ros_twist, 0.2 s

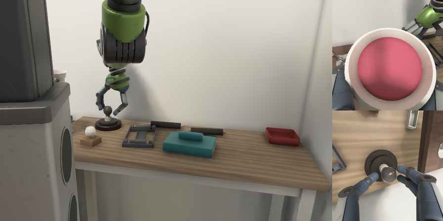R 590 -156 74, 13 32 -94, 36 87 35, 40, tips 0 -29 145, 12 28 147, -12 28 147. L 526 27 173, 55 -48 -69, -65 -76 1, 81, tips 0 50 145, 12 -46 147, -12 -50 146. Base. Camera -416 -183 369, 94 -19 -29, -19 -98 2

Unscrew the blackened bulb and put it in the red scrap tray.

right_twist: {linear: {x: -0.008, y: 0.004, z: -0.001}, angular: {x: 0.00, y: 0.04, z: -2.05}}
right_gripper: {position: 0.040}
right_thumb: {thumb_x: 0.000, thumb_y: 0.000, thumb_z: 0.000}
right_index: {index_x: 0.000, index_y: 0.000, index_z: 0.000}
right_middle: {middle_x: 0.000, middle_y: 0.000, middle_z: 0.000}
left_twist: {linear: {x: 0.000, y: 0.000, z: 0.000}, angular: {x: 0.00, y: 0.00, z: 0.00}}
left_gripper: {position: 0.066}
left_thumb: {thumb_x: 0.000, thumb_y: 0.000, thumb_z: 0.000}
left_index: {index_x: 0.000, index_y: 0.000, index_z: 0.000}
left_middle: {middle_x: 0.000, middle_y: 0.000, middle_z: 0.000}
cmd_vel: {linear: {x: 0.000, y: 0.000}, angular: {z: 0.00}}
